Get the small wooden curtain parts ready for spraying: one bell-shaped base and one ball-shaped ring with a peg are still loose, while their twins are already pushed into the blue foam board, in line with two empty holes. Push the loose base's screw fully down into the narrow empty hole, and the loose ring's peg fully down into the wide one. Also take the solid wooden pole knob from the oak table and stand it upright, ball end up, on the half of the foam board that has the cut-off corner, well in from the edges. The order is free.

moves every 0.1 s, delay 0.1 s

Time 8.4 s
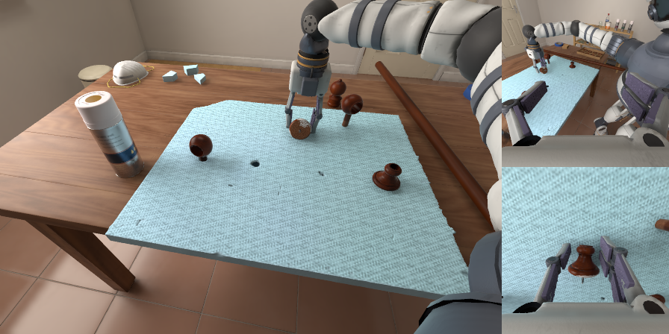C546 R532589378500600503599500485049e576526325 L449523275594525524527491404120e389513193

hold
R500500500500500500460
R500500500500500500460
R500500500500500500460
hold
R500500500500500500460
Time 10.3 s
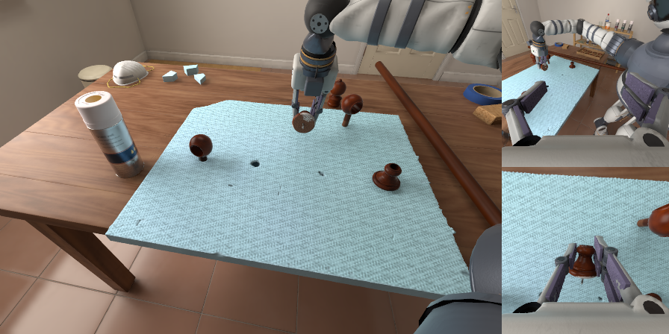C546 R533580374505596529599499488029e585524320 L449523275594525524527491404120e389513194

R501497491517498496500
R501497491517499496500
R501498490517499496500
R501498490517498496500
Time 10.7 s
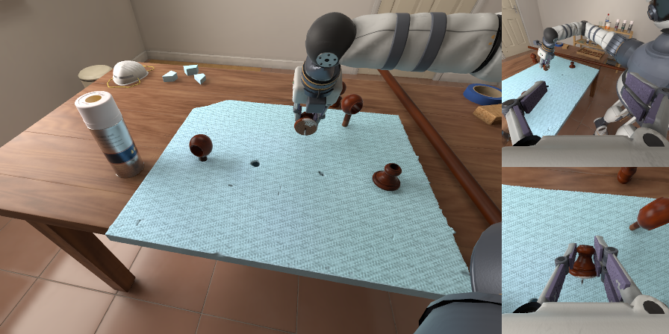C546 R533579370509584553599496489029e591526317 L449523275594525524527491404120e389513194

R501498490518498496500
R501498490517499496500
R501499490517499495500
R500500490518499495500
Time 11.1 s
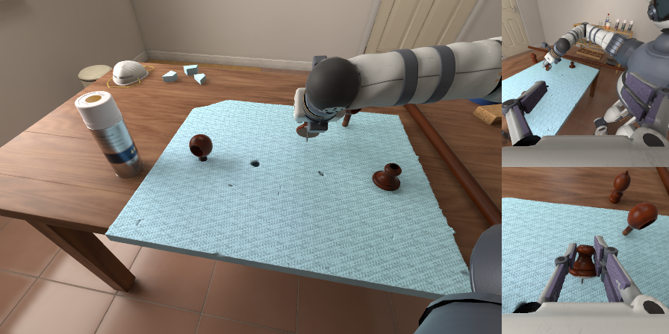C546 R534578365512567574599493490029e593529315 L449523275594525524527491404120e389513194

R500501491517499496500
R501502491515499496500e490508507
R501504492512500497500e492509507
R501507494508500498500e491507506
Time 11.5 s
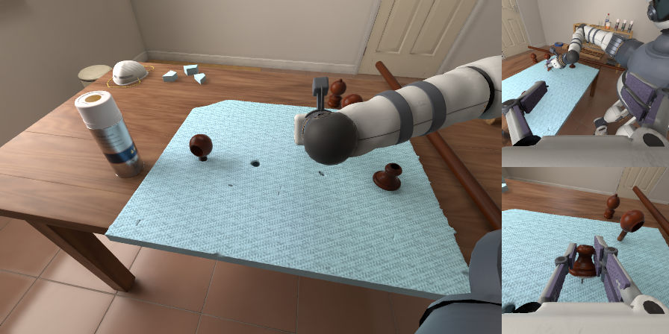C546 R534578361514546588599489490029e591531317 L449523275594525524527491404120e389512193

R500509497504500499500
R500512498
R500508499
hold
